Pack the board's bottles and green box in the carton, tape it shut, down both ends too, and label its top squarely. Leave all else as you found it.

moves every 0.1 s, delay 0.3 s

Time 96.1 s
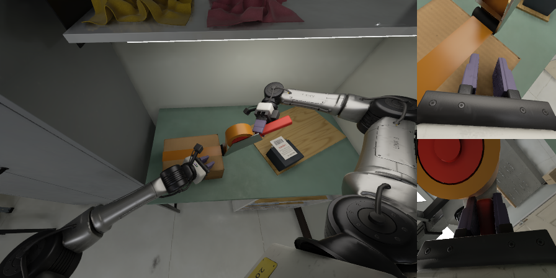C558 R548612328459533415555584506022e627574317 L500637310564554555565500424024e407600235

hold
R494501498
hold
hold
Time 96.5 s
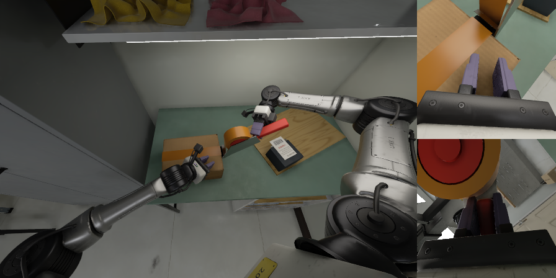C558 R547616328460534415556583506022e625576318 L500637310564554555565500424024e407600235

R494504498
R493509498
R493512498
R494513498
R494513498
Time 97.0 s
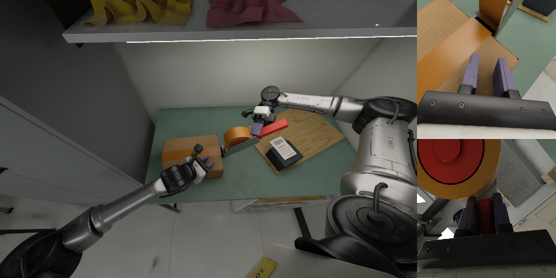C558 R547617328460534415556582506022e625576318 L500637310564554555565500424024e407600235

R494510498500500505500
R490501498500500501500
R485492497500501497500
R482486497501501494500
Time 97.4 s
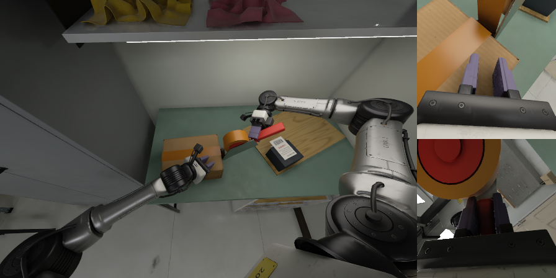C558 R547622328460533415556582506022e624578319 L500637310564554555565500424024e407600235

R480485497501500492500
R478485497501500491500
R478486497501501491500
R481488497500501493500
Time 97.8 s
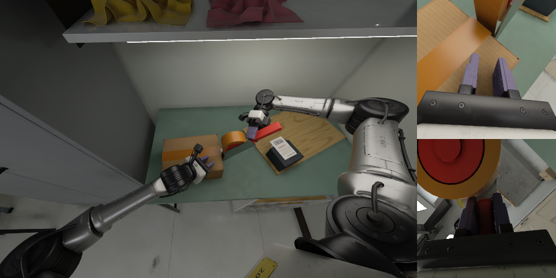C558 R543621328464539415565576508022e622578320 L500637310564554555565500424024e407600235

R483491497500501496500
R488495497500501500500
hold
hold
